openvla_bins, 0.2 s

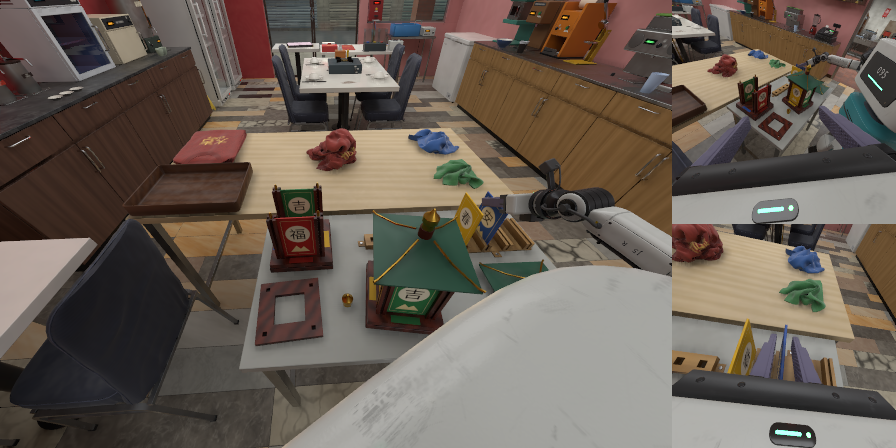R 476 -69 712, -3 -12 99, 100 -6 2, 28. L -383 60 183, 73 -6 68, 66 28 -69, 128. Base. Head -32 45. Camera 608, 0 -71 -71

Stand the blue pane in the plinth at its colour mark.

128 128 131 128 128 128 55 128 128 128 128 128 128 255 128 128 128 128 128
